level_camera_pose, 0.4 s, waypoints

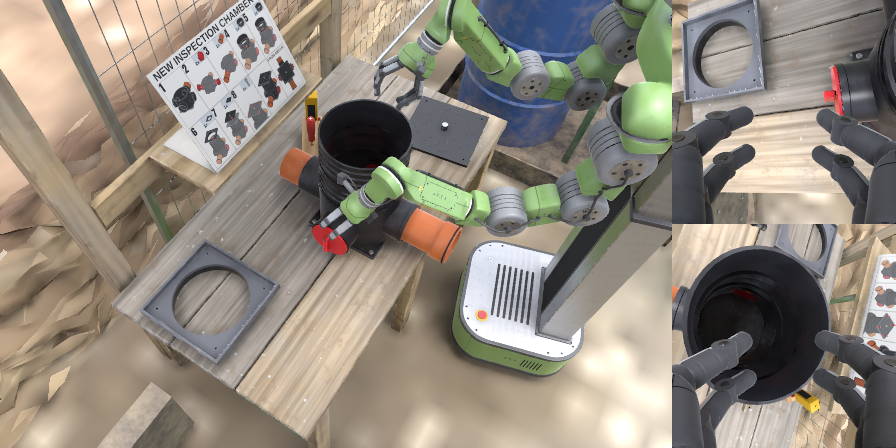R 138 950 1025, -52 83 -18, -85 -49 20, 51, tips 19 -34 147, 18 34 146, -18 34 146, -18 -34 147. L 5 1155 766, -49 87 8, 62 28 73, 52, tips 18 34 146, 18 -33 147, -18 -34 146, -18 34 147. Base. Camera 1474, 0 83 55, 100 0 0
R535738506448583482415451520051t500500500i500500500m500500500r500500500 L501789441451587508562528573052t500500500i500500500m500500500r500500500 B500500500

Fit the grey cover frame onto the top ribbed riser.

R532734505446582483417451528052t500499500 L487789458455589513529500596052
